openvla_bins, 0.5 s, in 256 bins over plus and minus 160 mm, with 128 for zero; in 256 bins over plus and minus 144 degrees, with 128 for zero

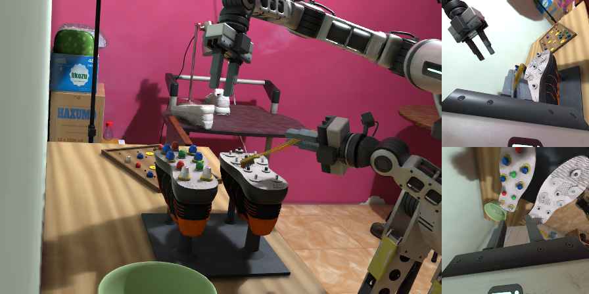R 2 -128 1183, -18 96 -19, 60 26 76, 40. L 150 -21 1167, -81 -19 56, 18 82 54, 7. Base. Camera 1350, 12 -95 -28

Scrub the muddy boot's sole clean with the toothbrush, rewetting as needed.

128 128 128 128 128 128 93 176 134 197 119 136 137 0 128 128 128
